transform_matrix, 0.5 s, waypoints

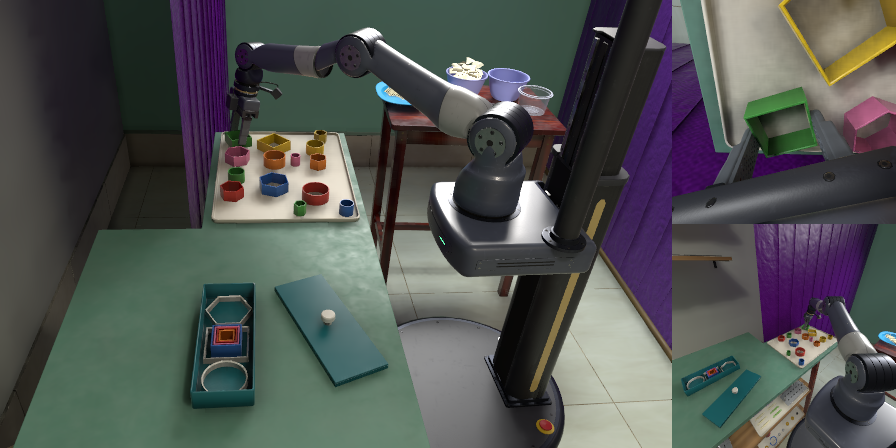R 618 -432 32, 19 7 -98, -36 93 -1, 57. Base. Camera 581 1075 754, -14 -82 -56, -99 13 6
matrix: -0.913 -0.359 0.193 0.618 -0.353 0.933 0.067 -0.432 -0.204 -0.007 -0.979 0.032; gripper: 0.057
base: 0.000 0.000 0.000

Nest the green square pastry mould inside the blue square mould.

matrix: -0.918 -0.349 0.186 0.619 -0.343 0.937 0.067 -0.422 -0.197 -0.002 -0.980 0.082; gripper: 0.048
